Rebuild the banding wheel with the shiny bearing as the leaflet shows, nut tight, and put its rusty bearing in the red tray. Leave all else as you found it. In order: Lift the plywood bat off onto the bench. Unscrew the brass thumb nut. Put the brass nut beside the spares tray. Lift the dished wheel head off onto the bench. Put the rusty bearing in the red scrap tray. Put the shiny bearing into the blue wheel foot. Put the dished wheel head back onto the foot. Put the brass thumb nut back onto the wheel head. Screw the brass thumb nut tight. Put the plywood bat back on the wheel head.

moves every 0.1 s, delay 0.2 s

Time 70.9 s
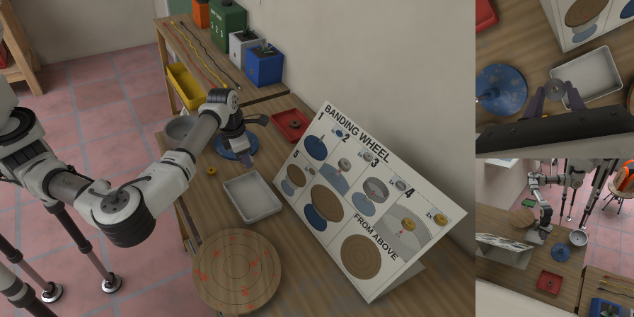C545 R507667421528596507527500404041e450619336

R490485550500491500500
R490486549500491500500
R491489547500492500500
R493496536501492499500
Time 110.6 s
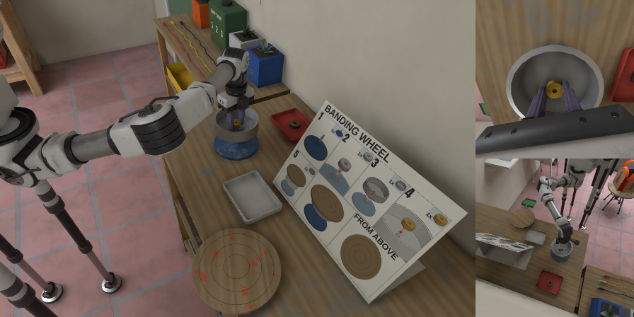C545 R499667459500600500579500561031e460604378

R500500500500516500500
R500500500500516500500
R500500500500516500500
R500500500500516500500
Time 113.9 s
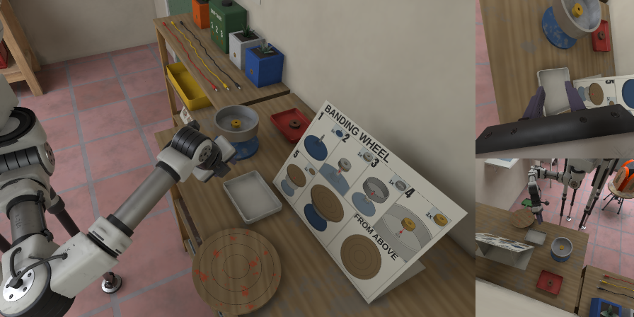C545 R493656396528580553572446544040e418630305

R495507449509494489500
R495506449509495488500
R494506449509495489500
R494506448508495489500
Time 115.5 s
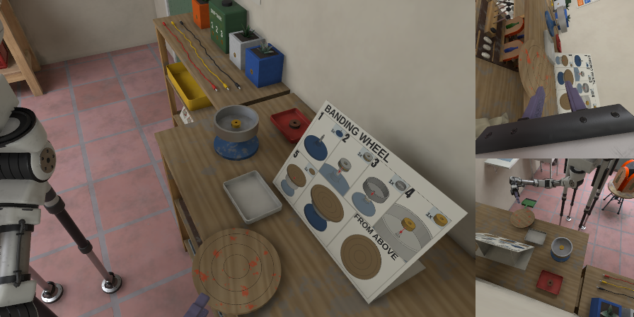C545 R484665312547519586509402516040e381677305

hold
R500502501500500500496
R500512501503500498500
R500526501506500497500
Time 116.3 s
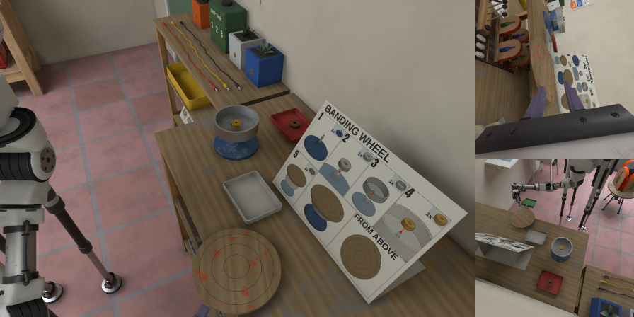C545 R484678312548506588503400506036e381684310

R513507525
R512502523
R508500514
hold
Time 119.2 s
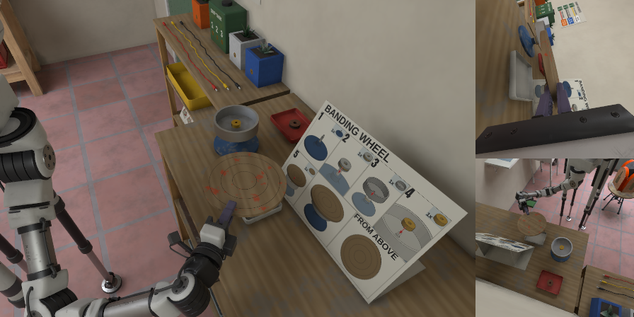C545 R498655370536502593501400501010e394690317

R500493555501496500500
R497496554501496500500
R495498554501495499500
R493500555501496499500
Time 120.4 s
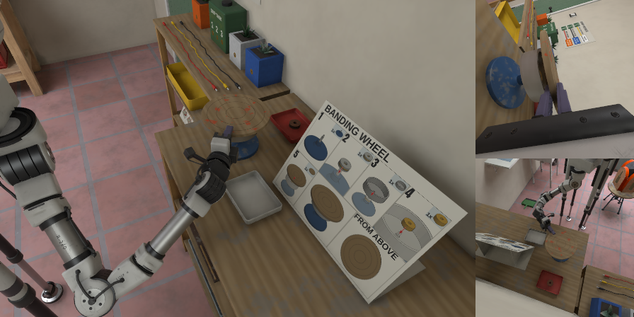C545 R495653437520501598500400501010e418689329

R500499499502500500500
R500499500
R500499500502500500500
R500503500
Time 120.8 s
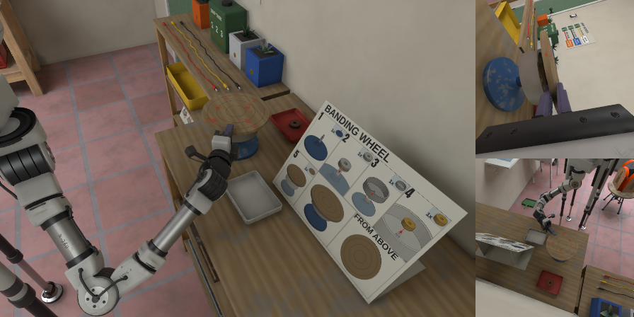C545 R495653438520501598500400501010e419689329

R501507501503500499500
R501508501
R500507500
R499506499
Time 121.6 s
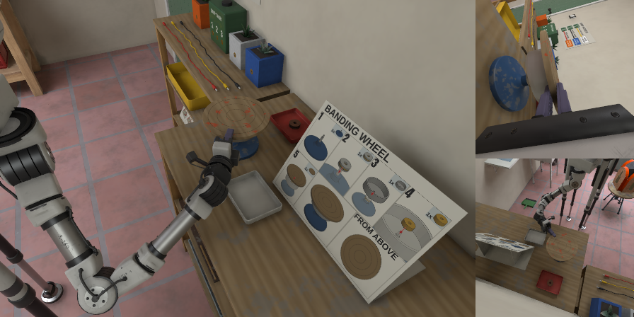C545 R496658438520499598500400499010e416693332

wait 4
R500499501
hold
hold
hold
R500499500500500500518
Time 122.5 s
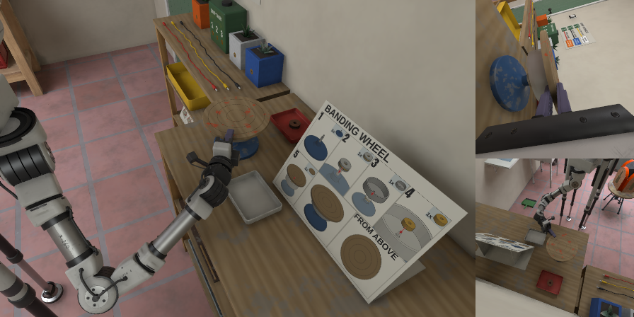C545 R496658439520499598500400499010e416693332

hold
hold
hold
hold
hold
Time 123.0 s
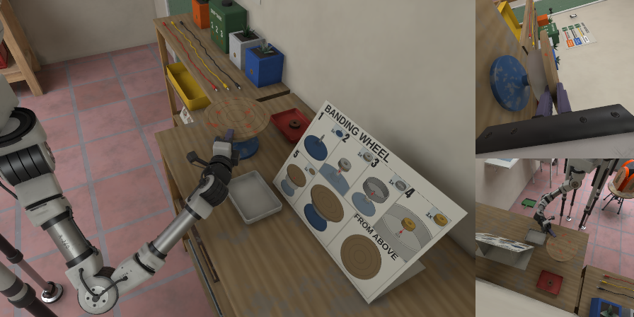C545 R496658439520500598500400500010e417693332

R499500495
R497500486
R495499475500500500514
R493498466
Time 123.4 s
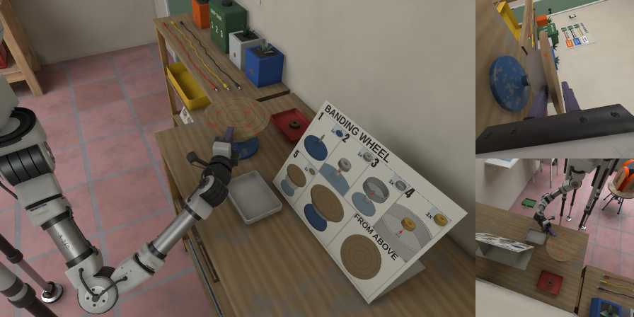C545 R496658438520499598500400499028e416693332

R492493462500500500526
R493486464
R494483470500499500524
R496486478
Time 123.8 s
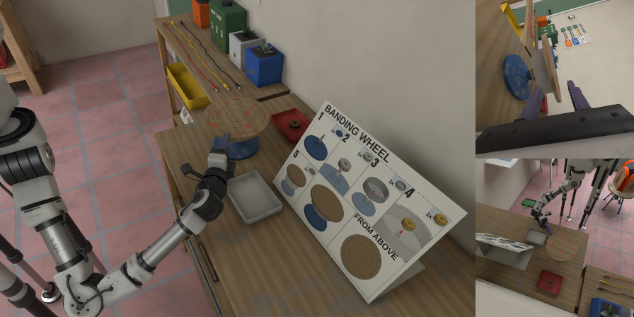C545 R493657425520499598500400499056e408694327

R497491486500500500500
hold
R500499499
hold
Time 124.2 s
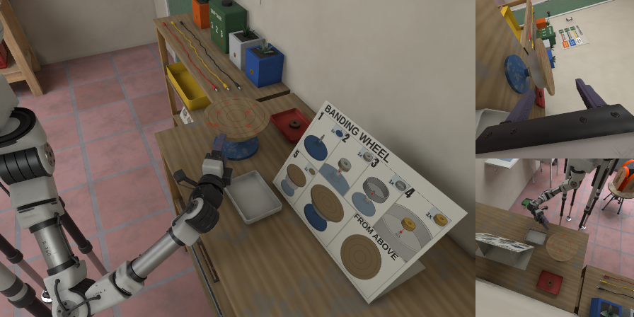C545 R491651414520499598500400499080e406692323

hold
hold
hold
hold
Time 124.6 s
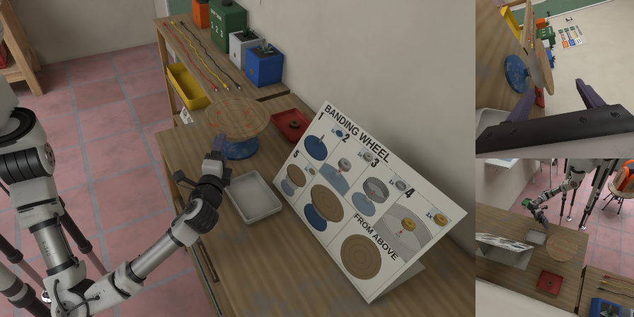C545 R491650414520499598500400499080e405692323

hold
hold
hold
hold
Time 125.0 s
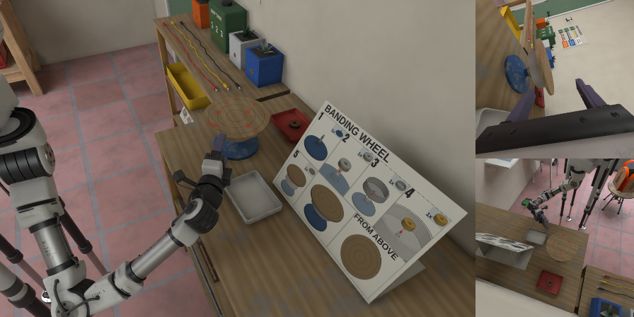C545 R491651414520499598500400499080e405692323

hold
hold
hold
hold
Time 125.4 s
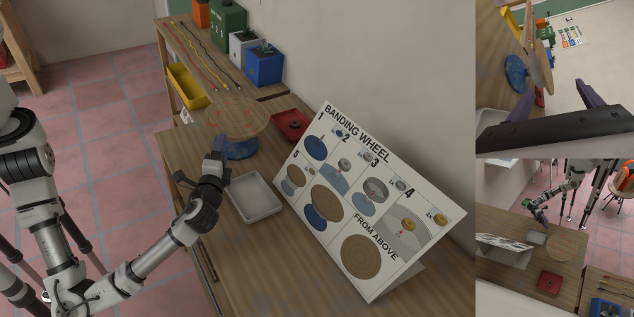C545 R491651414520499598500400499080e405692323

done
